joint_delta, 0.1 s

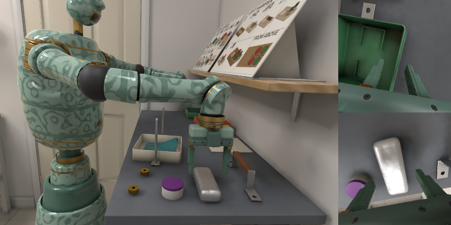R joints 84 41 -78 56 109 -106 -47, 604 -392 61, 1 -7 -100, 100 10 0, 83. L joints 77 62 -75 67 117 -78 -65, 577 474 62, 29 -21 -93, -96 -7 -28, 44. Torso joints 324. Base. Camera 511 -920 335, -4 97 -22, 100 5 4

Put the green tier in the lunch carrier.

R499500500501500501500500 L499498498501495501504500 B500500500
